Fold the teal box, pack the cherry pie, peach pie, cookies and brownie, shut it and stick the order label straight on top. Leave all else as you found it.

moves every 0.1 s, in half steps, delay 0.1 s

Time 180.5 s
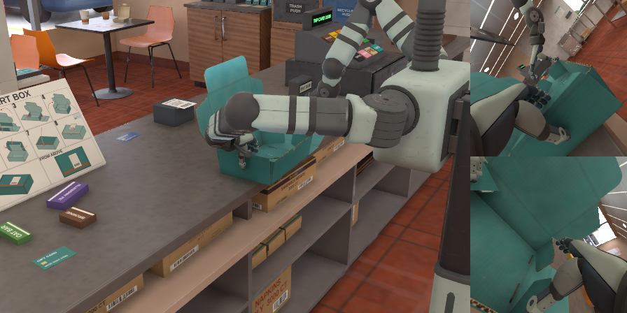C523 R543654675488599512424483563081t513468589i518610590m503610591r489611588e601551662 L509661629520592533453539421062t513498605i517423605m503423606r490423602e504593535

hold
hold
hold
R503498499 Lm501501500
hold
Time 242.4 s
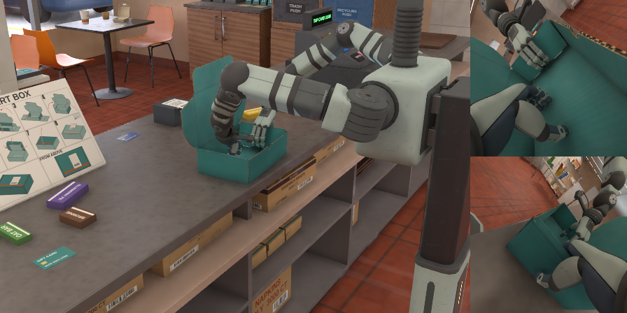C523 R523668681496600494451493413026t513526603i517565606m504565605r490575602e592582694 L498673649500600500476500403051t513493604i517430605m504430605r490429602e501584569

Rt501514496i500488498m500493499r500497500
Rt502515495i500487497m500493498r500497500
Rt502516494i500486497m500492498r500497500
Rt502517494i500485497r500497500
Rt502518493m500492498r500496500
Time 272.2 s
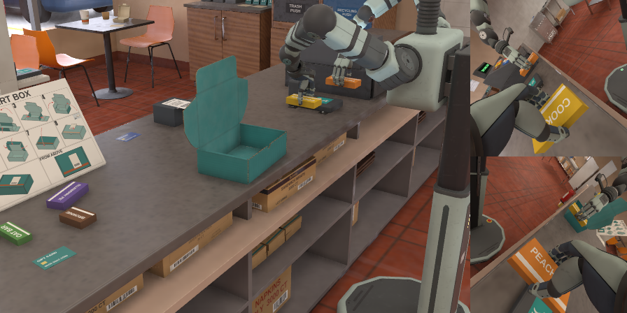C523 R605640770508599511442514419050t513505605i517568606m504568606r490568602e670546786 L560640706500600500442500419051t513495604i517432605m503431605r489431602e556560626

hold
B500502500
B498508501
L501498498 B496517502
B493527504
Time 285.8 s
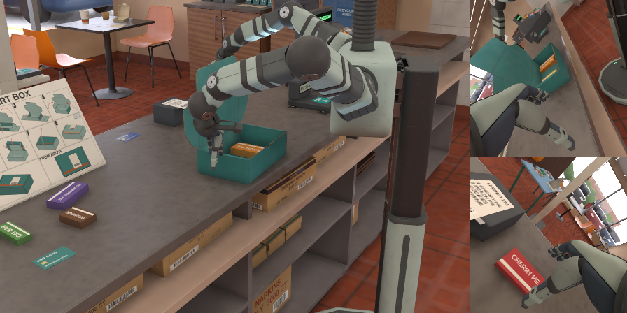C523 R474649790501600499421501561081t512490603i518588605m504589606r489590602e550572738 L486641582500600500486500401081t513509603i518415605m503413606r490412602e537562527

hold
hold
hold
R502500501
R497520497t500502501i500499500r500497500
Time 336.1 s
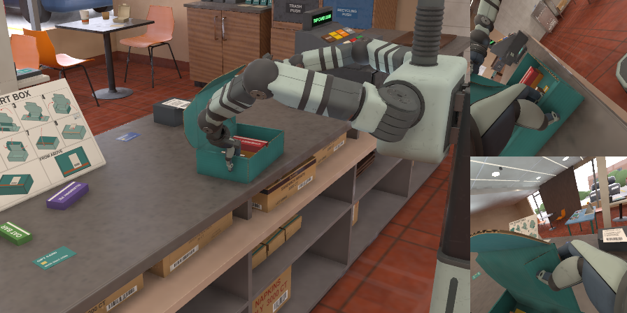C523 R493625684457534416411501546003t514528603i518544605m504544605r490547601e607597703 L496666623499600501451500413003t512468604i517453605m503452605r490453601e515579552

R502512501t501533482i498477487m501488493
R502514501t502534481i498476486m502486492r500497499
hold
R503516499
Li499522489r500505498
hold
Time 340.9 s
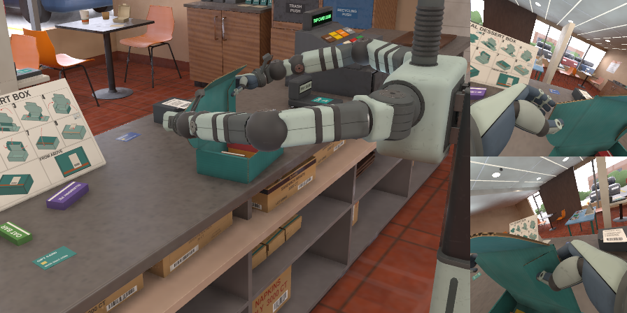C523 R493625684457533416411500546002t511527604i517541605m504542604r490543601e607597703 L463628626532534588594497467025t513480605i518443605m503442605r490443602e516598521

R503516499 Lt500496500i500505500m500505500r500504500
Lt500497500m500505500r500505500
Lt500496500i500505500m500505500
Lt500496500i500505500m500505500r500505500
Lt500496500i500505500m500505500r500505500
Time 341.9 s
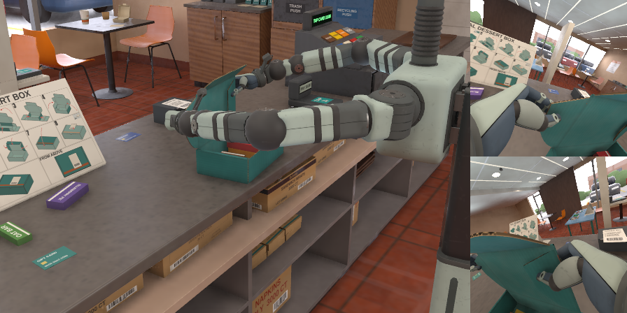C523 R493625684457533416411500546002t511527604i517541605m504542604r490543601e607597703 L463628627532535588594498467003t513470605i518455606m503454605r489455603e515598521

Lt500492497i499503498m500500499r500503499
Lt501488496i499504497m500501498
Li500503498
Lt501487496i500504498m500503499
Rt499535481i498479487m501483487r500499500 Lr501503499
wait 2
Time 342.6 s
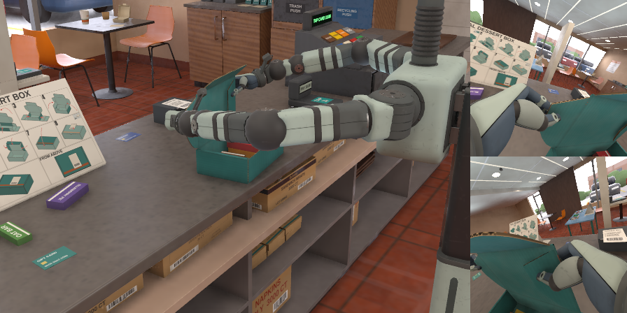C523 R493625684457533416411500546002t511527604i518541605m504542604r490543602e607597703 L463628627532535588594498467000t513470605i517459605m503457604r489457603e515598522

hold
L499502502
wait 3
L507504499500478500500
L517504496498456499500
L528502495497446501500
L534504497497446501500
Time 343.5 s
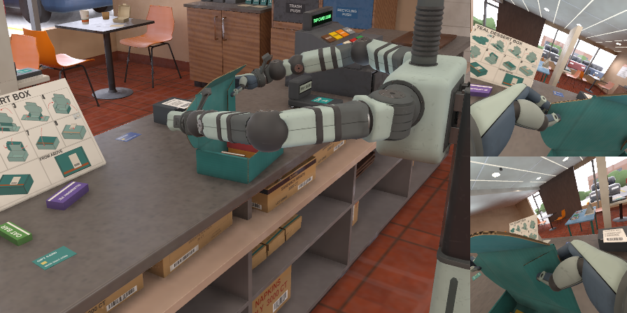C523 R493625684457533416411500546002t511527604i518541605m504542604r490543602e607597703 L464628626519535592598498481000t513470605i517459605m503457604r489457603e516597519

L542504503500446500500e496502509
Rt500535482i498480489r500498499 L553504509500450500500t501490497i500502499r500502499e489504526
L560502523500466500500t500497499i500501500m500501500r500501500e486506538
L559500536500484500500t500501500i500499500m500499500r500499500e486498544
L549496544t500502500e483498545
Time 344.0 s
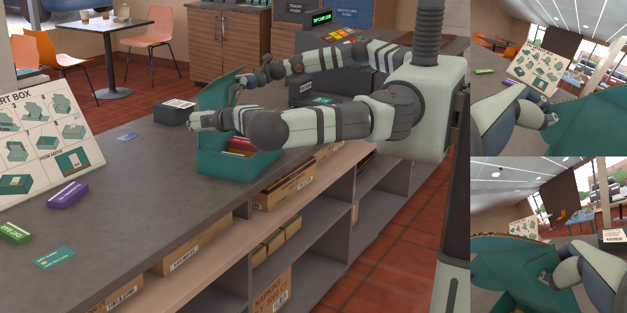C523 R493625684457534416411500546002t511527604i518541605m504542604r490543601e607597703 L473628626479536591597498524000t513469604i518458605m503457604r489457603e516597520

L539490547t500501500r500499500
L533488544r500499500
L530488541500502500500t500498499i500502499m500498500r500498500
L526490535t499498499i500497500m500494500r500494500
L522492529t499492498i500501498m500497500r500496500
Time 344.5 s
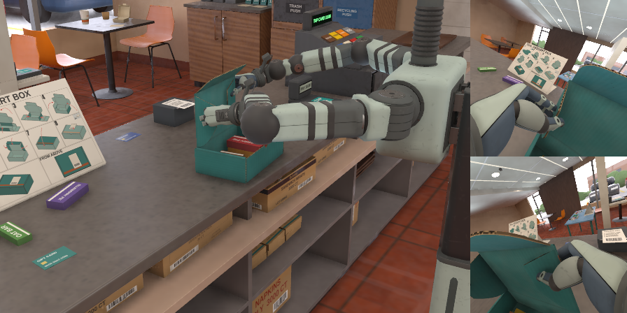C523 R493625685457534416411500546002t511527604i518542605m504542604r490543601e607597703 L481627634476536590596498527014t514480606i518452607m503455604r489455603e513597530

R503518493 L518494525t499493497i500499496m500495500r500493500
L516494518t499492498i500499496m500499501r500497500
L516498504t500501500i500490497m500495501r500495500
L513498490t500505501i500490499m500495501
L511498485t500509501i501489499m500492500r500494499
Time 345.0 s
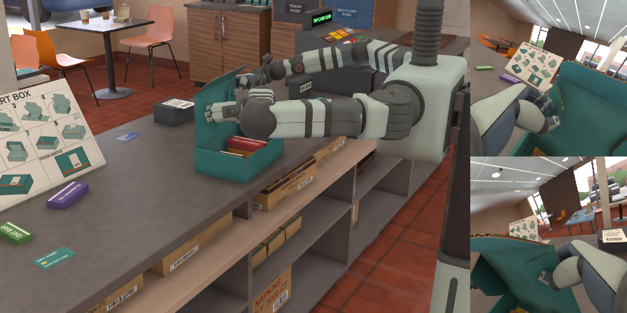C523 R493625685457533416411500546002t511527604i518541605m504542604r490543601e607597703 L486626639477536590597498526013t512474604i517447604m503450605r489448603e512597534

L508498482t500506500m500496500r500496499
L504498471500506500500t500507500i501491500m500494500r500494500
L496500457500512500500t500504500i500497501
L486500442500518500500t500506500i500499502m501493500r500494500
L473500434500526500500t500508500i499499502m501490499r500492500
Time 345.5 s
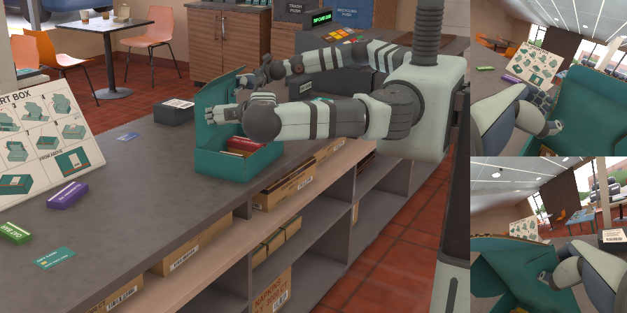C523 R493625685457533416411500546002t511527604i518541605m504542604r490543601e607597703 L487626632480536591598498522034t512483604i518434603m503440605r489440602e514596525

R502516496 L452498430500538500500t500509500i500496502m500491500r500491500
L430500434501546498500t500506500
L407500454503552499500t500502500
L400498479502550501500e485508524
L434500496500532500500
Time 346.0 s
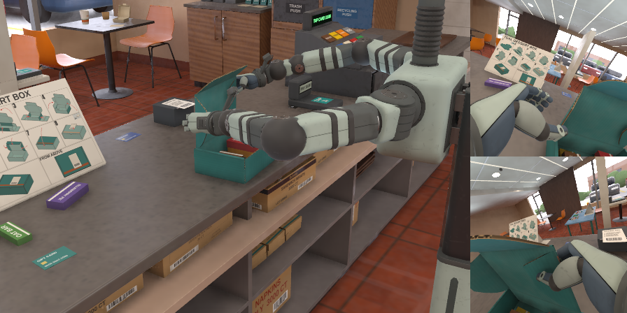C523 R494625685457534416411500546002t511526604i518541605m504542604r490543601e607598703 L473626617512535593599498488049t512492604i518430606m503430605r489431602e522597507

hold
L500498500500502500500
hold
R502514494
hold
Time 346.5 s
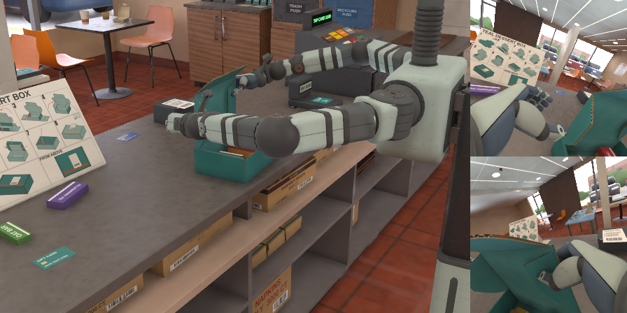C523 R493625685457533416411500546002t511526604i518541605m504541603r490543601e607597703 L465626616526535590596498473049t512492604i518430606m503430605r489430602e520597510

R502516496
R502516496 L483504508500504500500
L458506521502510501500i500499500r500499500
L444508530502514501500t500501500m500499500r500498500
L444510535502514501500r500499500
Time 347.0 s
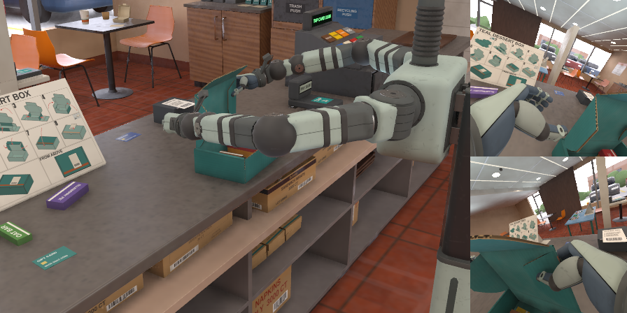C523 R494625685457533416411500546002t511526604i518541605m504541603r490543601e607598703 L461627618528535589595498470049t512492604i518430606m503430605r489430602e518598515

L467506536t500502500i500498500m500498500r500498500
L500504537500504500500
L521498537
L528498536
L532500527
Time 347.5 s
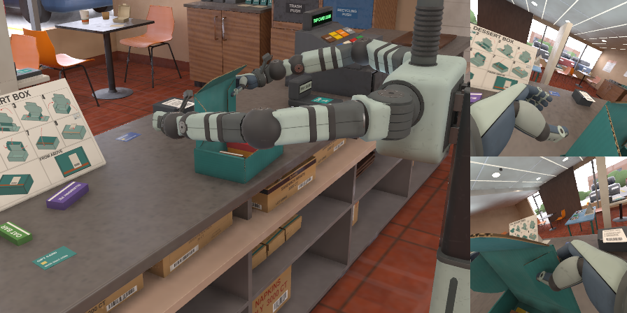C523 R493625685457533416411500546002t511526604i518541605m504541603r490543601e607597703 L456628627535534587593499463053t512493604i518428606m503428605r489428602e514599527

R502514496 L539500515
L541500511500504500500
R502516496 L539500515500508500500t501500500i500499500
R502516496 L536500524500512500500i500500499
L534500534500514500500t501499500i500499500m500501500r500501500
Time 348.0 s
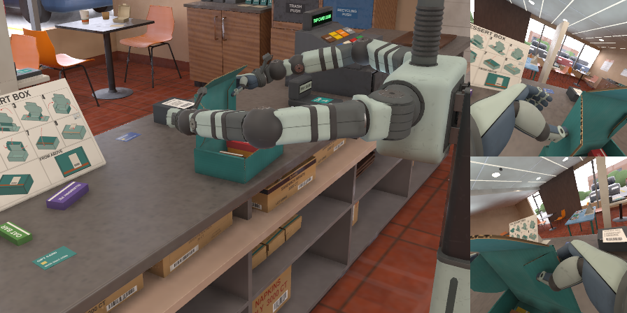C523 R493625685457533416411500546002t511526604i518541605m504541603r490543601e607597703 L465628632537534586592499461053t512493604i518428606m503428605r489428602e514598526

L527500540500514500500t500499500i500503500m500502500r500502500
L521500543500512500500t500495500
L519500543500508500500t501488499i499507499m500504499e493510538
L519500543t502482498i499509499m500505499r500505500
L515498532t502483497i499509499m500506499r500506500
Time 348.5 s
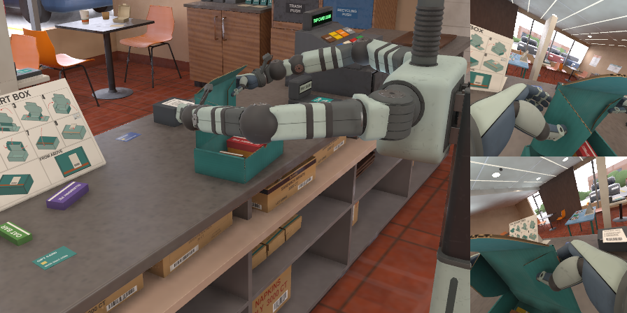C523 R493625685457533416411500546002t511526604i518541605m504541603r490543601e607598703 L472628642546534582587499451045t512489604i518431605m503430605r489429602e513599533

L507496518t501495499i500502500m500502500
L503494508t501499500i500502500m500504500r500505500
L500494504t501500501m500504500r500507500
Rt501536482 Li500502500
L498496504i500502500r500505500
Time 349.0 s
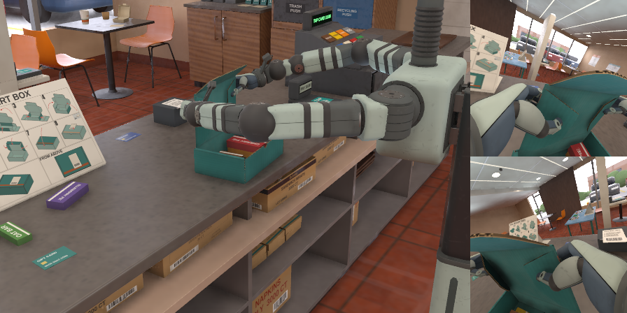C523 R493625685457533416411500546002t511526604i518541605m504541603r490543601e607598703 L474628647546534582587499451028t512479603i517438605m503437604r489438602e512599536

L500496504t501496500i500502500m500502500
L500494504i500502500r500502500
Lt501494499i500503500m500502500r500502500
L500496504t502493499i500503500m500503500r500502500
L500496504t502492498i500504499m500503500r500502500
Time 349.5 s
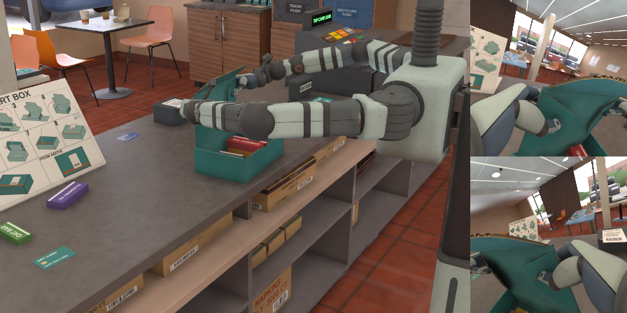C523 R493625685457533416411500546002t511526604i518541605m504541603r490543601e607598703 L474627648546534582587499451024t511478604i517441605m503440604r489443602e512598537

L500494504t502491498i500504499m500503500r500502500
L499498502t502491498i500504499m500503500r500502500
L497502501t502491498i500504500m500503500r500502500
L496508498t502490497i500504499m500503499r500502500
L494510498t502489497i500504499m500503499r500502500
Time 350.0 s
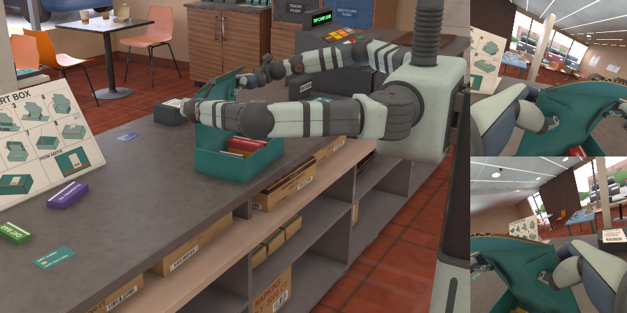C523 R493625685457533416411500546002t511527604i518541605m504542603r490543601e607598703 L474626649546534582587499451013t512471603i517447604m503445604r489446602e512598538

L494510498t501488496i500504499m500503499r500502500
L494508498t500488496i500503500m500503500r500502500
Lt500488496i500505499m500503500r500502500
Lt500487495i500506499m500503500r500502500
Lt500485494i500507498m500503499r500502500
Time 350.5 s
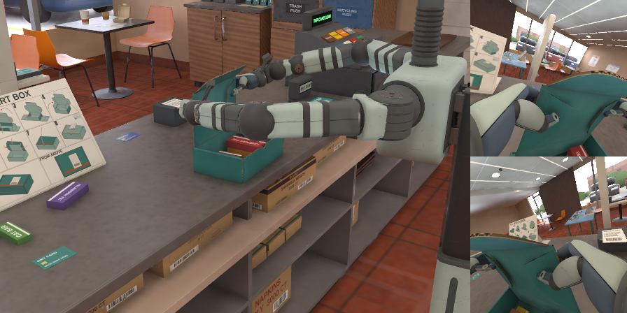C523 R493625685457533416411500546002t511527604i518542605m504542604r490543601e607598703 L473627648546534582587499451005t515468603i517451604m503450604r489449602e512599538

Lt500484493i500508497m500504499r500503500
Lt501482493i500509497
Lt501481492m500504499r501505498
Lt501479491i499510497r501505498
Lt501478489i499511495m501505498
Lt501477489
R510512491505500504500 L507504494504500506500
R521508487510500513500 L518504488510500517500
R527508481515500521500 L526506485514498523500
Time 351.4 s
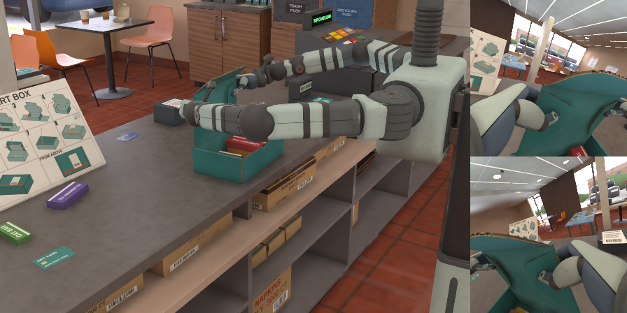C523 R494625685455534417411496546002t511527604i518542605m504542604r490543601e607598703 L474627648545533583587503451003t515467603i517452604m504451604r490451602e512599537

R533510479516500524500 L529508482514498523500
R533512479516498524500 L529510482513500525500
R530514480516498524500 L526512485515500526500
R529516482516498524500 L526516485515500526500
R530520480516500524500 L526518485514500523500
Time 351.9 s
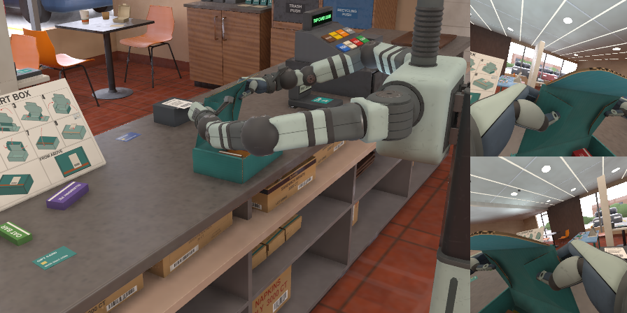C523 R500626681448534422415471544002t511527604i518542605m504542604r490543601e615601707 L480629644538531587583530454003t515467603i517452604m504451604r490451602e513604530

R530522480516500524500 L526520485514500523500
R529524482516498524500 L523522486513500525500
R527524483516498524500 L523524488513498525500
R526526485514500523500 L520524489513498525500
R526528485514500523500 L520526489513500525500
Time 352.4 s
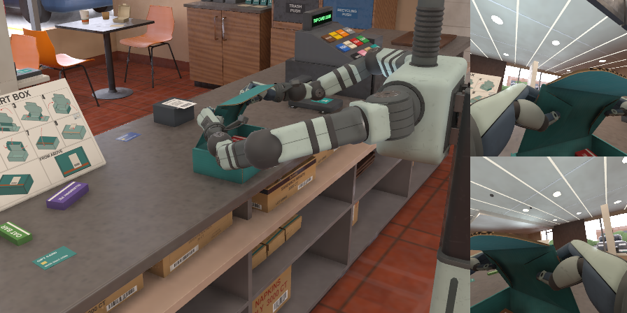C523 R507629677441531426424447538002t511527604i518542605m504542604r490543601e619607707 L487632640531527591574553459003t515467603i517452604m504451604r490451602e515611527

R523530486517500522500t500532485i498481489m501485490 L519528491514500523500e509546510
R519524491512500518500t499515495i499491496m500492496r500499500 L514522493510500517500
R515516500505502509500t500501500i500501500m501500500r500501500
R513510505500504504500t500499500m500501500
R514506508499504502500t500501500i500499500m501499499r500499500 L501504503500498500500
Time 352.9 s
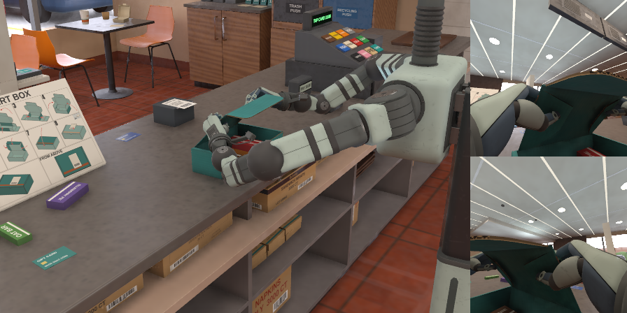C523 R511633675435528429434433534005t511526605i518544606m503544605r490544602e620612707 L490636638528523593565567464003t515467603i517452604m504451604r490450603e516618528

R516504509499504502500t500500499i500498499m500498498r500499499
R518502510498504504500t500500499i500498499m501498498r500500499 L502504501
R524504521499504502500t500497499i500502498m501502498r500504499
R532504537t501500500i500505499m501503499r500504499
R539504551t501499500i499507498m501506499r500507499
